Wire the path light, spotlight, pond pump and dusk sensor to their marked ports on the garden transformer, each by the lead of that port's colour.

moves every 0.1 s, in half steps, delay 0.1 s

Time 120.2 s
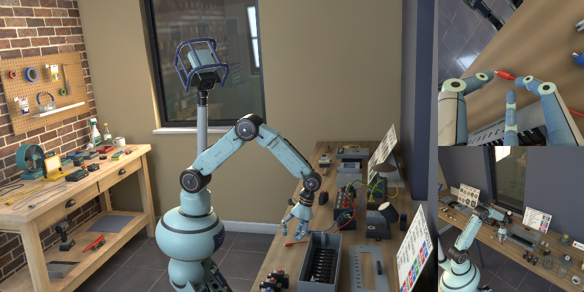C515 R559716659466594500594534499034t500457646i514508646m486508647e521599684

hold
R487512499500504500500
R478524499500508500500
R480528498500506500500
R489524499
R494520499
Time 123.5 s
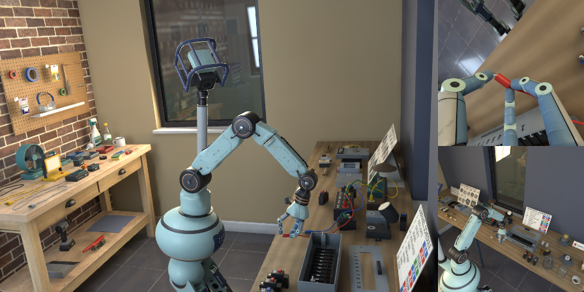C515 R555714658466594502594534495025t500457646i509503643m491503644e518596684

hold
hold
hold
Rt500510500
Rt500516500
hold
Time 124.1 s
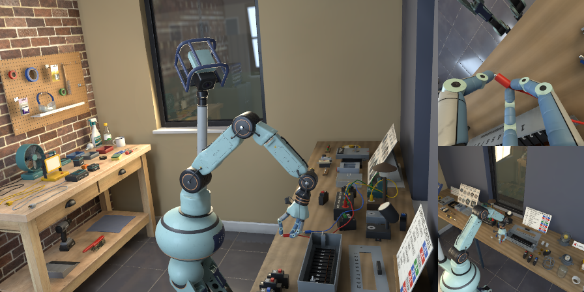C515 R555714658466594502594534495020t500465647i509503643m491503644e518596684

Rt500511500
Rt500509500
Rt500509500
Rt500507499
hold
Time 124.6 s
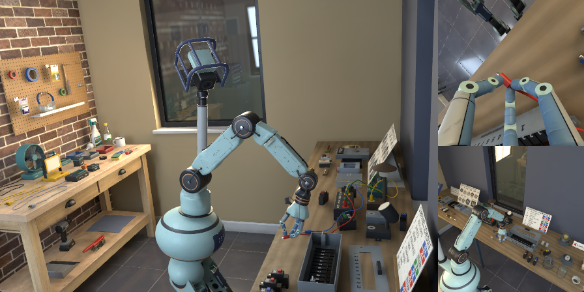C515 R555714658466594502594534495010t500479647i509504643m491504644e518596684

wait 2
Rt500498501
Rt500497501
Rt500496501
Rt500497500
Rt500499500
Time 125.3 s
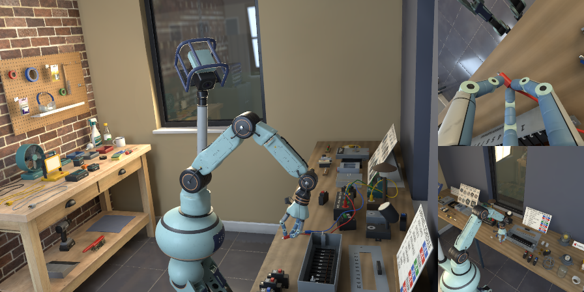C515 R555714658466594502594534495012t500477647i509504643m491503644e518596684

Rt500502499
hold
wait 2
R507476504500500496500
R515448506502500492500
R522418510506498481500
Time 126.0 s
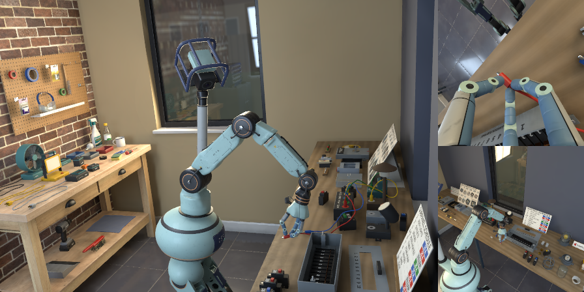C515 R556711659468595502595532495011t500478646i509504643m491503644e516593685

R531400515510494469500
R541396520512490461500
R554408525515488460500
R575424534518482460500
R590446540519478458500
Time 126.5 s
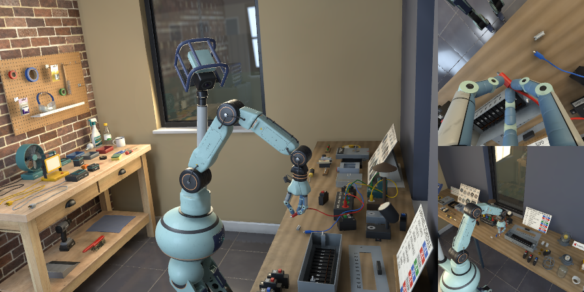C515 R568686664498599511600501505011t500478646i509504643m491503644e501580691

R598470545520476461500
R604486548520476461500
R606498547520476461500
R606504547518478460500
R605506549515478460500
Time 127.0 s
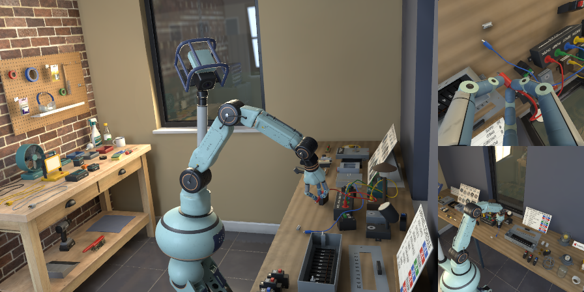C515 R597680677529591530590463523011t500478646i509504643m491503644e508585689

R605506549513480459500
R607506550509482459500
R605506549506484460500
R605512549505486462500
R604522548504488463500
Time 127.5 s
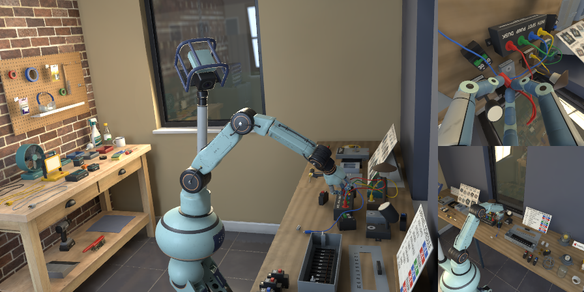C515 R626680691553573544566432533011t500478646i509504643m491503644e521597689

R599542543504492468500
R590564536503494474500
R571588525503496481500
R551602515501500489500
R533590507501502494500
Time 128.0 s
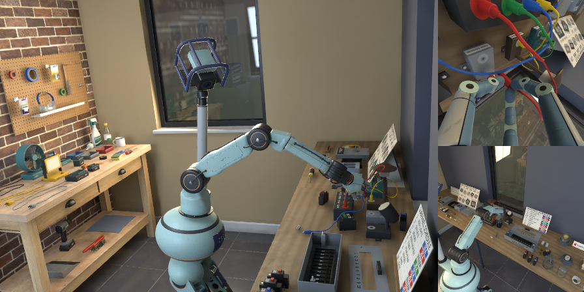C515 R650695700565558550546419535011t500478646i509504643m491503644e537619688

R520564504
R510536503
R502514501
hold
hold
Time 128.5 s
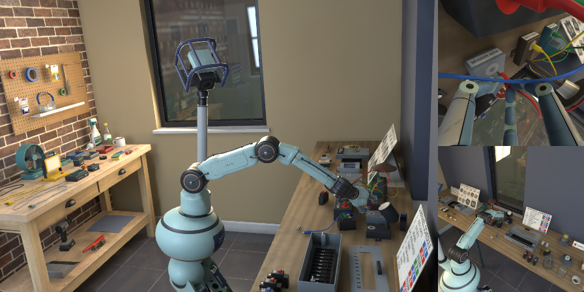C515 R654706700566557549545418534011t500478646i508504643m491503644e540626688

R496508498
R493512496
R495512497
R501508498
R507510499
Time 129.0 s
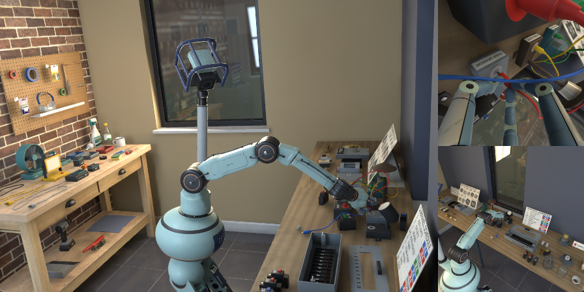C515 R653708700566557549545418534011t500478646i508504643m491503644e540627688

R511514501
R506512501
R499510502t500501501
R497508501
Rt500501501
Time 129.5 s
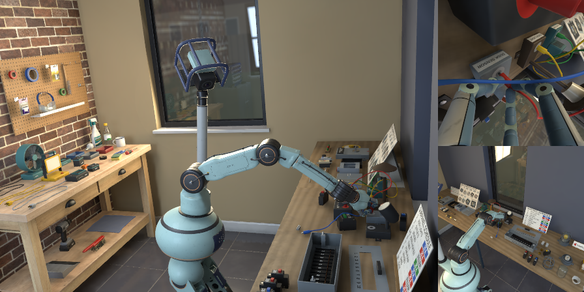C515 R654710700566556549545417534011t500479647i508505644m490505644e541629688

hold
Rm510497495
R499506502498500504500t500500499
R498510504490500515500
R497514505480500528500t500498500
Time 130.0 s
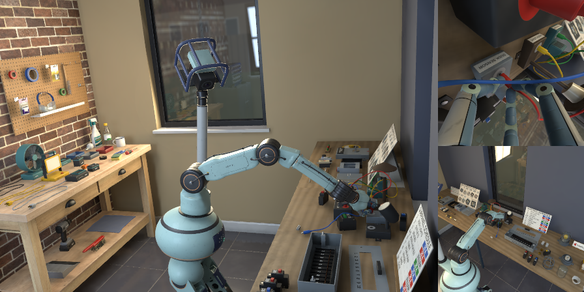C515 R654710700565559548547419535011t500480647i508506644m491506644e541629688

R498516504475500532500t500499500
R500518500474500534500i491495495m509494494
R501522498479502530500m509492494
R501524498484502521500
R500530500491500513500
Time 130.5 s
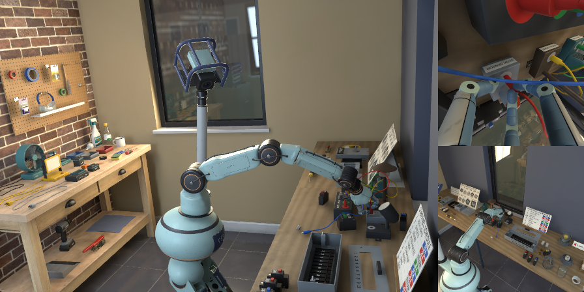C515 R653712700547581535564441549014t500479646i509508644m490508644e543633693

R498534499
R498534499
hold
hold
hold
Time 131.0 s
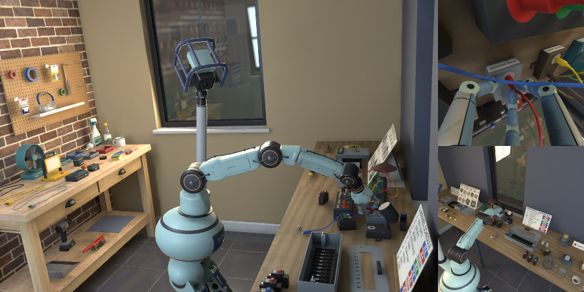C515 R653712700546582534565443550016t500479646i509510644m491510644e544634693

hold
hold
hold
hold
hold
R501520503
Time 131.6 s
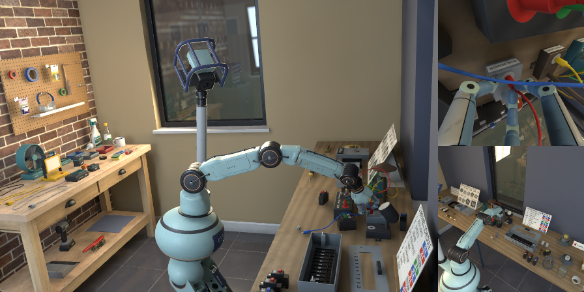C515 R653712700546582534565443550016t500479646i509510644m491510644e544634693

R501508503
R501498503
R501494503
R500492500
R498494499
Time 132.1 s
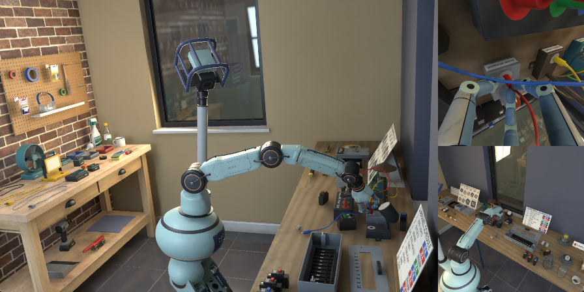C515 R654711700544583533566445551012t500479646i509504644m490504644e544634694

R498496499i492498496m510497495
Rm509497495
Ri493498497m508497496
Rm508496496
Ri494497497m507496496
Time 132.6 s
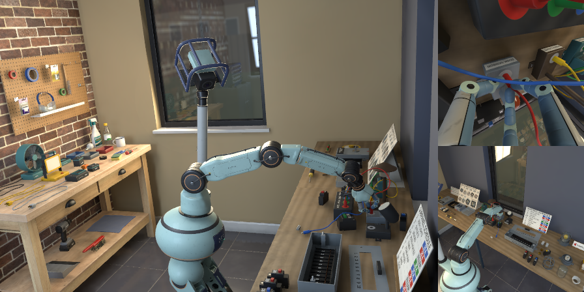C515 R654711700544584533567445551011t500479646i508503644m490503644e544634694

hold
hold
hold
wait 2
Rt500504500i504505503m496506503
Rt500505498i497501499m503502500
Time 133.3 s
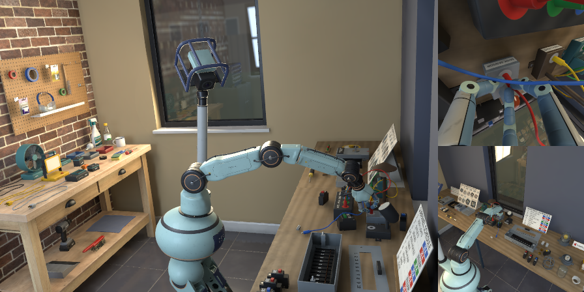C515 R654710700544584533566445551010t500479646i508502644m490502643e544634694

R498496499t500505498i496500499m504502500
R496492498t500505498i493497498m507498498
R492484493i494497498
R485474490i496499498
R476456482t500499501i499501500m501501500
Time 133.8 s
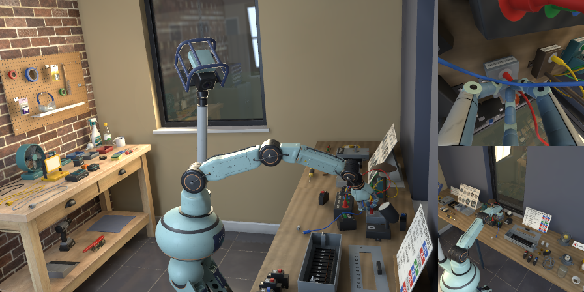C515 R652708699544584533566445551002t500487644i506502644m493503644e542629693

R468440475t500497503i509506503m493505503
R463428473m493505502
R463428473i507505502
R476456482499500502500t500499500
R491488495
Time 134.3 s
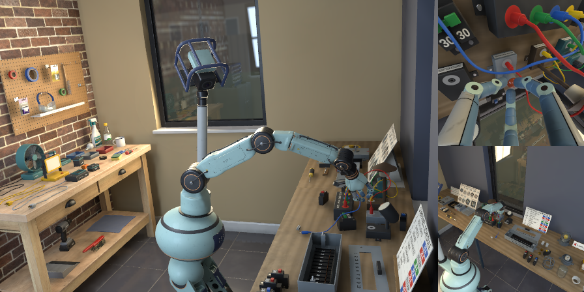C515 R643691693544583533566445550015t500484647i514508647m486507646e534613691

hold
hold
R477488508502500505500
R450474516502500513500
R422460521502502526500
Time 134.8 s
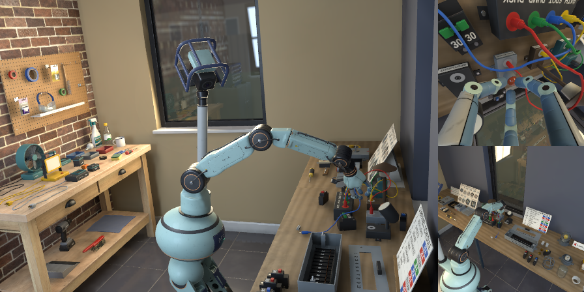C515 R640689694541585534568447550017t500483647i514508647m486508646e532609692

R404456520502504538500
R393458507497508546500
R388464493493514553500
R390478471488520559500
R398496453482526566500
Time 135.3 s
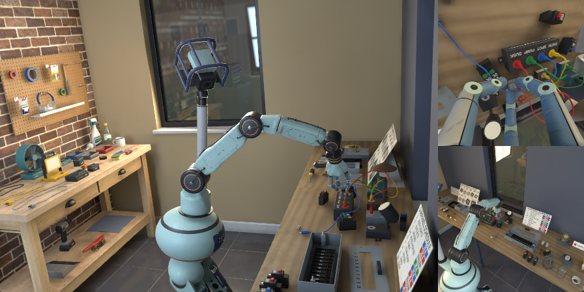C515 R611679695509595530587478544017t500483647i514508647m486508646e524597695

R411522446477530567500
R427552450472528567500
R444582465470526566500
R461604479467522564500
R475618488465518556500
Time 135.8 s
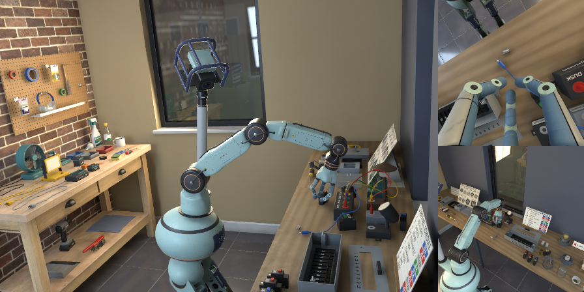C515 R590691683457589512589541519017t500483647i514508647m486508646e537616693

R480622496467514548500
R485598498479508530500
R489568499490502515500
R494534499495500504500
hold
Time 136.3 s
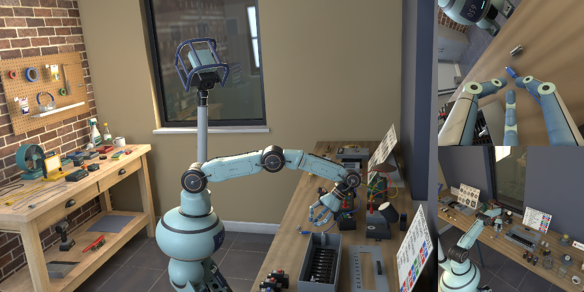C515 R584715682432573500573568501017t500483647i514508647m486508646e546642695

R500500500
R500500500500500500500
hold
hold
R483512498500506500500
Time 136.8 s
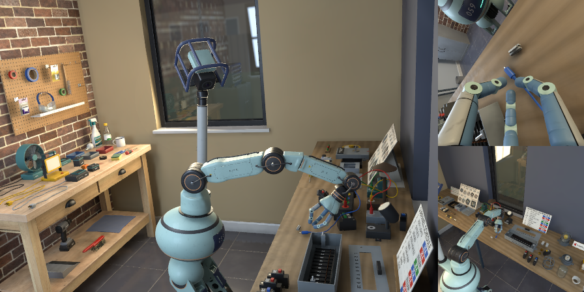C515 R584716682432573500573568500017t500483647i514508647m486508646e546642695

R468526496500510500500
R470528497500508500500
R482522499
R490518501
R493516501
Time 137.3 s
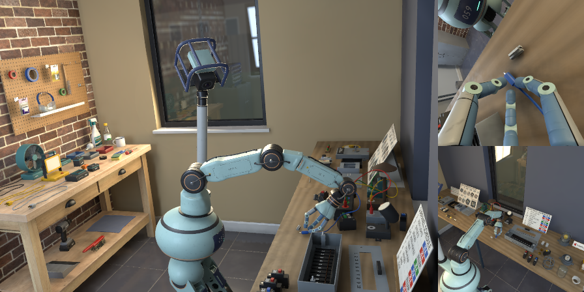C515 R578722681432573503573568496017t500483647i514508647m486508646e545637693

R497512501
R500508500
R500504500
hold
Ri501502501m500502501
Ri501503501
Ri490496498m510496498
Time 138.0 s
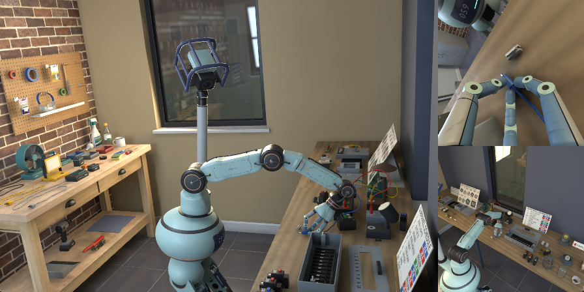C515 R578724681432573503573568496016t500483647i514507646m486507646e545638693

Ri484493491m516493491
Ri486493491m514493491
Ri489495492m511495492
Rt500501500i490499494m511499494
Ri490500495m510500495
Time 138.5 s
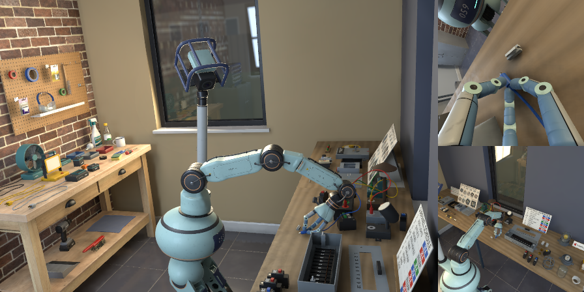C515 R578724681432573503573568496008t500482647i509502643m491502643e545638693

hold
hold
hold
hold
R505478498502500496500
R511450497505500491500
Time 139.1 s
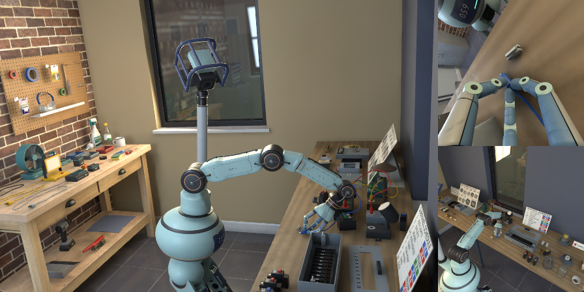C515 R578722681432574504573568497008t500483647i509503643m491503643e544637693

R515418494513500477500
R518398492519500462500
R521388491523500451500
R525392491524498445500
R536402488519498440500
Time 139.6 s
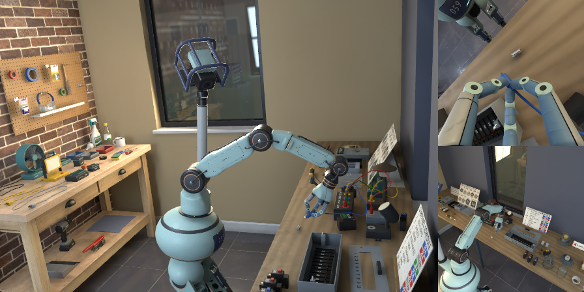C515 R585697680463591517593536506008t500483647i509503643m491503644e530607690

R550416484513498439500
R566434479509498439500
R582452476507498438500
R594472474503498437500
R602490472498498442500
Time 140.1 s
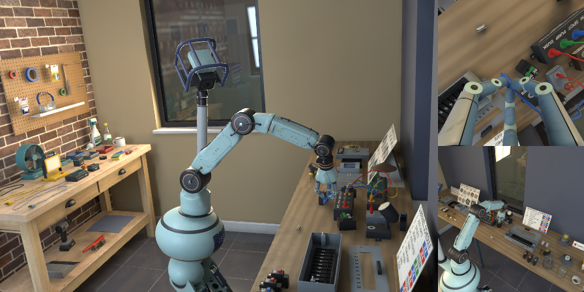C515 R606680674519595525597478509008t500483647i509503643m491503644e517593688

R607506472493500446500
R607520472491502450500
R599540477490502460500
R589560483490504469500
R571584491491504479500
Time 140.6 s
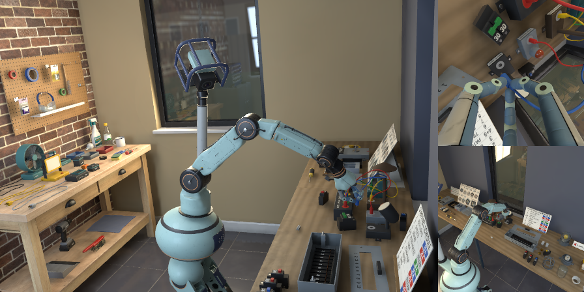C515 R634687667555582517581443511008t500483647i509503643m491503644e524602685

R549596498493504487500
R534586500497502494500
R521560503
R510534503
hold
